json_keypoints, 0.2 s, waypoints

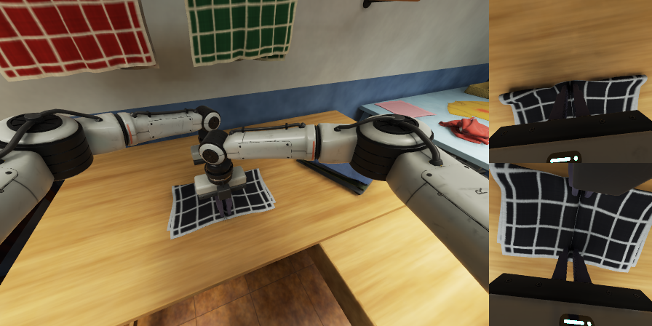R 444 63 814, 0 0 -100, 32 -95 0, 13. L 577 105 814, 0 0 -100, 33 -94 0, 15. Base. Head 0 42. Camera 152 0 1287, 74 0 -67, 0 -100 0
{"right": {"points": [443.8, 62.3, 933.9, 438.9, 78.0, 814.0, 449.3, 47.2, 813.9]}, "left": {"points": [577.0, 105.1, 933.5, 582.8, 88.6, 813.6, 571.5, 121.3, 813.5]}, "base": [0.0, 0.0, 0.000], "head": [-0.002, 0.734]}

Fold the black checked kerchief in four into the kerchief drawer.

{"right": {"points": [443.7, 62.6, 930.9, 440.6, 71.7, 810.8, 447.1, 52.8, 810.9]}, "left": {"points": [576.6, 104.9, 929.5, 581.3, 92.1, 809.5, 572.2, 118.2, 809.6]}, "base": [0.0, 0.0, -0.001], "head": [0.002, 0.733]}
